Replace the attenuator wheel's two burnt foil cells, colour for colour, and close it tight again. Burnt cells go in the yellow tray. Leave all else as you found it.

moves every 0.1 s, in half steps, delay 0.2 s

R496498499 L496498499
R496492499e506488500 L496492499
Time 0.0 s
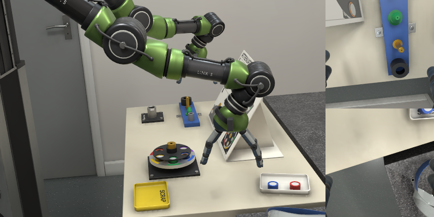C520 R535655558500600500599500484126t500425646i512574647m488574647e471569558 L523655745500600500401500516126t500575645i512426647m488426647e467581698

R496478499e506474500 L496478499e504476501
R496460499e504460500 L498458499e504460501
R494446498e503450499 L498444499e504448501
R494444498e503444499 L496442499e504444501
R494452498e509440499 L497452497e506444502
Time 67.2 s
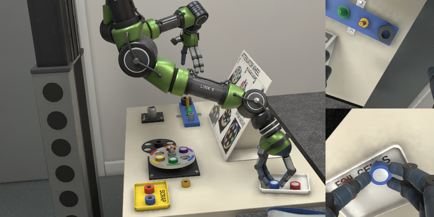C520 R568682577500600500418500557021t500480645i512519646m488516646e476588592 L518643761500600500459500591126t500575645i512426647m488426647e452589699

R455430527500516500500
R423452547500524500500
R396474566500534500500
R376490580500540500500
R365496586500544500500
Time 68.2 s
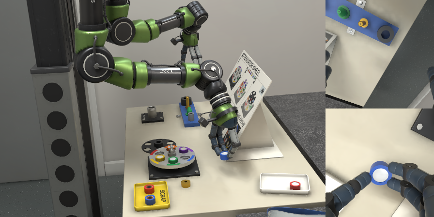C520 R532667601501600500448501585020t500480644i512519647m488516646e445589589 L518643761500600500459500591126t500575645i512426647m488426647e452589699

R380500575501538503500
R404500558501530503500
R435500539501520503500
R463508522501512503500
R483518510
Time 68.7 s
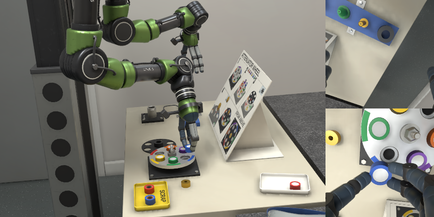C520 R508667616501600499473501596020t500480644i512519647m488516646e440587579 L518643761500600500459500591126t500575645i512426647m488426647e452589699

R492526503
R497528501
R498522499
hold
R498506499
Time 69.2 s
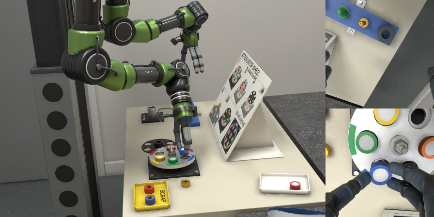C520 R505672618500600500476500597020t500480644i512519647m488516646e442588579 L518643761500600500459500591126t500575645i512426647m488426647e452589699

hold
hold
hold
R502500501
R504502501
R504504501
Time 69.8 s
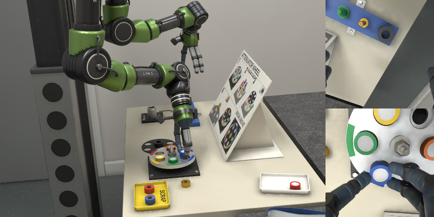C520 R505673618500600500476500597020t500480644i512519647m488516646e442588579 L518643761500600500459500591126t500575645i512426647m488426647e452589699

R502508501500502500500
R500510500500510500500
R498510499500518500500
R496508499500526500500
R498506499501528498500
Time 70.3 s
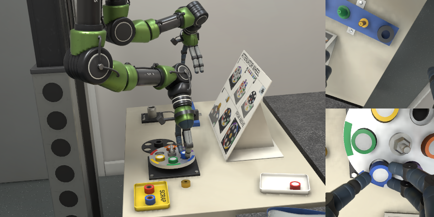C520 R505674619500600500479500598020t500480644i512519647m488516646e443588580 L518643761500600500459500591126t500575645i512426647m488426647e452589699

R498506499500522500500
R500502500500512500500
hold
hold
hold
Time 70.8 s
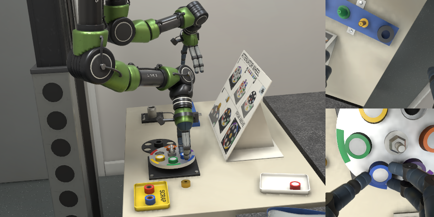C520 R505675619500600500494500600020t500480644i512519647m488516646e445588582 L518643761500600500459500591126t500575645i512426647m488426647e452589699

hold
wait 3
R500498500t500505498i500494498m500496498
R500496500t500501500i500499500m500500501
Rt500499500i500502500m500502500
R498494499i500501500m500501500
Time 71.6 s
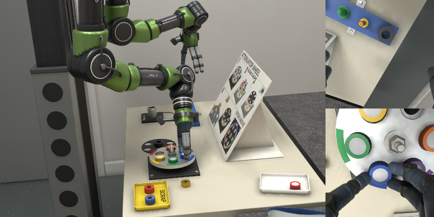C520 R505675619500600500494500600021t500480644i512519647m488516646e445588582 L518643761500600500459500591126t500575645i512426647m488426647e452589699

R498484499t500499500i500502500m500502500
R498472499t500497500i500503500m500503500
R499466497t500493500i500507500m500509500
R504468495500498500500i500505500
R521480485500492500500t500497501
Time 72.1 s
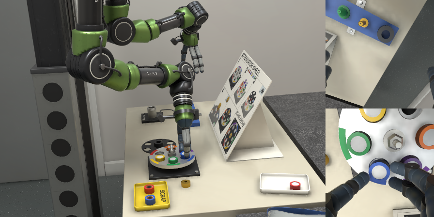C520 R506672619500600500494500600027t500477645i512523647m488520647e444588582 L518643761500600500459500591126t500575645i512426647m488426647e452589699

R543490472500484500500
R579496454500474500500
R606498439500464500500
R627500426499458497500
R635500420499454497500t500499500
